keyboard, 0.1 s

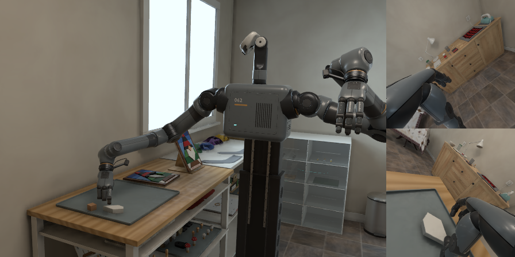R -359 550 1375, 0 100 0, 10 0 -100, 29, tips 18 15 108, 27 78 109, 6 44 74, -13 40 66. L 443 127 940, 0 100 0, 44 0 90, 96, tips 17 13 122, 29 -106 123, 6 -107 125, -18 -107 121. Base. Camera 603, 0 15 99, 100 -3 0

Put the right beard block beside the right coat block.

B 0 0 -0.1
